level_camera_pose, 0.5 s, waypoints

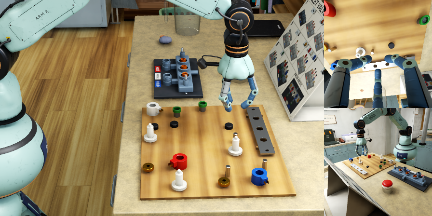R 185 713 1256, 1 100 1, 64 -1 77, 36, tips 0 -25 146, 23 13 146, -22 13 146. Base. Camera 1697, -1 50 87, 100 2 0
R546678564501600501564499577036t500500500i500500500m500500500 B500500500

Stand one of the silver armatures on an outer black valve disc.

R548689559501600500564499577036i501500500m499500500
